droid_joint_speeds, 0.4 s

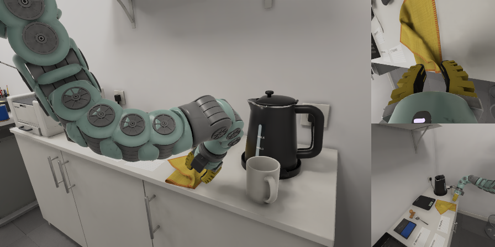R joints 21 5 24 20 82 -33 -21, 531 -121 54, 23 53 -82, 0 -84 -54, 32. Torso joints 610. Camera 69 -407 380, 78 54 -32, 55 -83 -7

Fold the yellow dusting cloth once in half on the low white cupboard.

[-0.12, -0.01, 0.00, 0.11, -0.09, -0.02, 0.04, 0.66, 0.000]
